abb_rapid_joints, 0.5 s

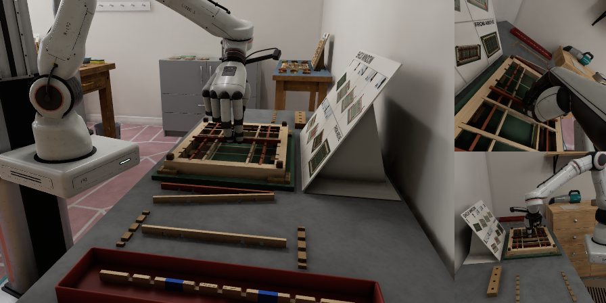R joints -34 16 104 -67 94 99, 546 150 42, 5 -5 -100, 21 -98 6, 1, tips 21 55 176, 34 76 178, 10 78 178, -14 61 80, -31 60 72. Torso joints 380. Camera 929 -645 314, -43 84 -34, 89 46 0
MoveAbsJ [-34.2,16.4,103.9,-66.9,93.8,99.2], vmax, fine, tool0;
g_MoveTo 0.7;
Set_thumb [21.3,54.8,176.3];
Set_index [33.8,75.8,177.8];
Set_middle [9.6,77.9,178.0];
Set_ring [-14.3,60.7,79.5];
Set_little [-31.1,59.7,71.9];
Set_torso [380.0];

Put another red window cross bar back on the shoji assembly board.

MoveAbsJ [-34.1,16.6,104.2,-66.7,93.2,99.6], vmax, fine, tool0;
g_MoveTo 0.0;
Set_thumb [24.6,70.6,171.3];
Set_index [31.5,66.1,174.0];
Set_middle [8.8,70.3,174.5];
Set_ring [-14.8,60.5,79.0];
Set_little [-30.4,59.4,72.7];
